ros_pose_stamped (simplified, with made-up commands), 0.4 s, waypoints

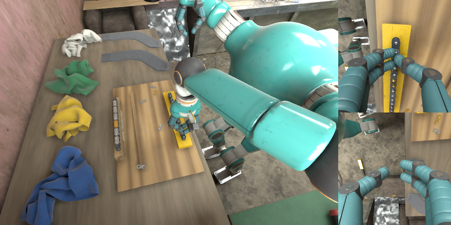R 289 -232 229, 0 0 -100, 99 -17 0, 18, tips 0 -18 145, 12 17 146, -12 17 147. L 438 62 58, 1 0 -100, 99 -15 1, 0, tips 0 7 145, 12 -6 146, -12 -7 146. Base. Camera 601 334 550, -23 -57 -79, -93 38 1
right_pose: {position: {x: 0.2886, y: -0.2316, z: 0.2286}, orientation: {x: -0.764, y: -0.645, z: 0.000, w: 0.001}}
right_gripper: {position: 0.0178}
right_thumb: {thumb_x: 0.0000, thumb_y: -0.0179, thumb_z: 0.1451}
right_index: {index_x: 0.0115, index_y: 0.0168, index_z: 0.1465}
right_middle: {middle_x: -0.0115, middle_y: 0.0171, middle_z: 0.1466}
left_pose: {position: {x: 0.4383, y: 0.0622, z: 0.0583}, orientation: {x: 0.759, y: 0.651, z: 0.003, w: 0.001}}
left_gripper: {position: 0.0000}
left_thumb: {thumb_x: 0.0000, thumb_y: 0.0075, thumb_z: 0.1449}
left_index: {index_x: 0.0115, index_y: -0.0065, index_z: 0.1461}
left_middle: {middle_x: -0.0115, middle_y: -0.0065, middle_z: 0.1459}
base: {forward: 0.0000, left: 0.0000, turn_left: 0.000}

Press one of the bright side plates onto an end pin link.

right_pose: {position: {x: 0.2891, y: -0.2316, z: 0.2287}, orientation: {x: -0.764, y: -0.645, z: 0.000, w: 0.001}}
right_thumb: {thumb_x: 0.0000, thumb_y: -0.0184, thumb_z: 0.1451}
right_index: {index_x: 0.0115, index_y: 0.0169, index_z: 0.1464}
right_middle: {middle_x: -0.0115, middle_y: 0.0172, middle_z: 0.1466}
left_pose: {position: {x: 0.4480, y: 0.0663, z: 0.0704}, orientation: {x: 0.793, y: 0.609, z: 0.003, w: 0.000}}
left_gripper: {position: 0.0107}
left_thumb: {thumb_x: 0.0000, thumb_y: 0.0146, thumb_z: 0.1456}
left_index: {index_x: 0.0115, index_y: -0.0127, index_z: 0.1470}
left_middle: {middle_x: -0.0115, middle_y: -0.0128, middle_z: 0.1469}
base: {forward: 0.0000, left: 0.0001, turn_left: 0.000}
